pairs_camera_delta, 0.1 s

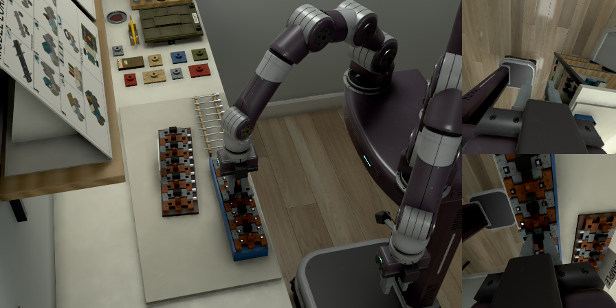R 16 83 1648, 0 70 72, -98 15 -15, 21. L 351 281 1374, 0 69 73, -98 15 -14, 30. Base. Camera 1331, 0 -69 -72

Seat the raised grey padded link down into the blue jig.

R: position x=+0 y=+3 z=+2 rotation rx=-0.1 ry=+0.0 rz=+0.1 grip=-21 | L: position x=+0 y=+0 z=+0 | base forward=+0 left=+0 turn_left=+0.0
